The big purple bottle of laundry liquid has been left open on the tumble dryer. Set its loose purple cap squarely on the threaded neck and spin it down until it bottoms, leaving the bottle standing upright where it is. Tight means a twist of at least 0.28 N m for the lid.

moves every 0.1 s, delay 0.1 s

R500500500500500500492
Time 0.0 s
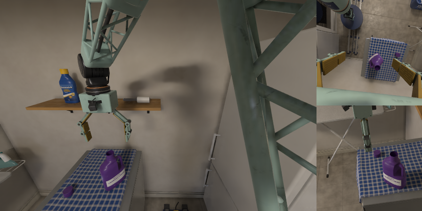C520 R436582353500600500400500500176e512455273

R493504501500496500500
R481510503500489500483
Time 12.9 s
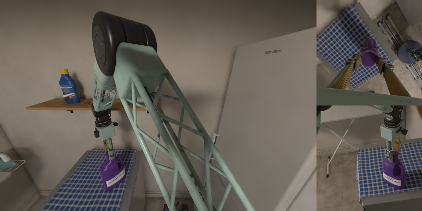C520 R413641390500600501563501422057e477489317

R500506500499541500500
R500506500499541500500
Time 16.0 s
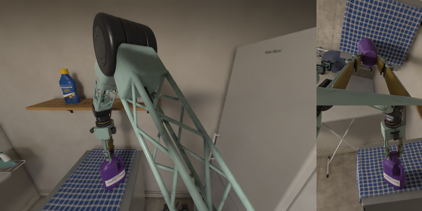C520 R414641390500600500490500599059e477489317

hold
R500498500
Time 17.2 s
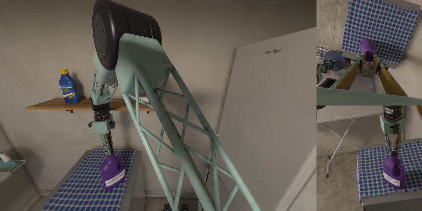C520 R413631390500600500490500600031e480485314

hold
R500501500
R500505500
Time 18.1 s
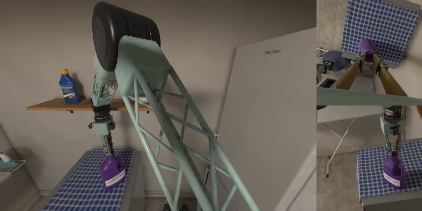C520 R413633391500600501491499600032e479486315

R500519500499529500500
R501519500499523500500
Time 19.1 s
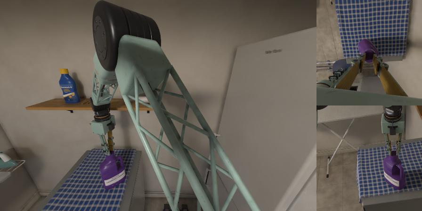C520 R413631390501600500522500598036e480486314

R499462500500500500540
R500464500500500500540
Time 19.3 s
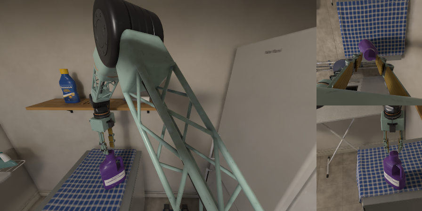C520 R413625390500600500522500598064e482483312

R500473500500500500540
R500485501500500500528
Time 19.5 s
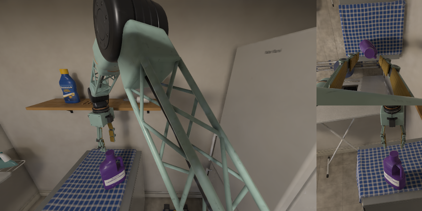C520 R413617390500600500522500598092e483481310

hold
hold
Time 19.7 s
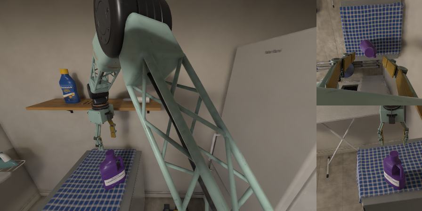C520 R413613390499600501522499598119e484480309

hold
hold
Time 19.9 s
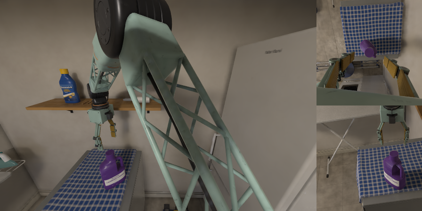C520 R413613390500600500522500598120e484480309

hold
R500500500
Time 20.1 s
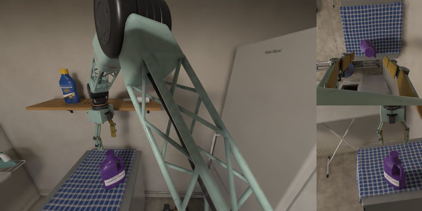C520 R413613390500600500522500598120e484480309

hold
hold
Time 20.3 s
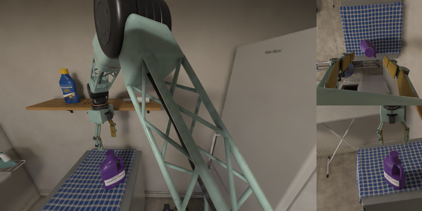C520 R413613390500600500522500598120e484480309

hold
hold
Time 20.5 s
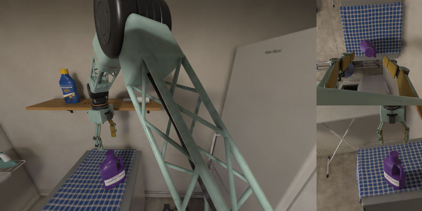C520 R413613390500600500522500598120e484480309

hold
hold
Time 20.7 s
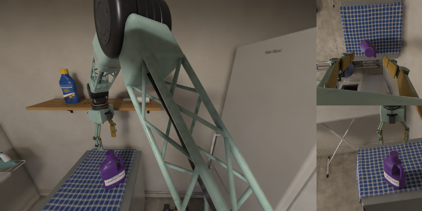C520 R413613390500600500522500598120e484480309

done
